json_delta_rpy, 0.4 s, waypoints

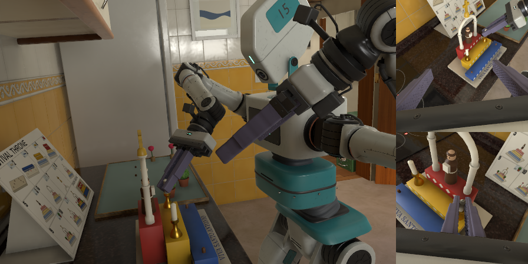R 503 135 138, 68 35 -65, 46 -89 0, 11. L 411 437 310, 50 -59 -64, -76 -64 0, 128. Base. Camera 630 914 450, -27 -94 -22, -95 30 -8

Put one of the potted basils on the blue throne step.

{"right": {"position": {"x": -1.4, "y": 0.2, "z": 0.5}, "rotation": {"roll": 0.0, "pitch": 0.1, "yaw": 0.0}, "grip": 0.24}, "left": {"position": {"x": 0.1, "y": 0.0, "z": 0.0}}}
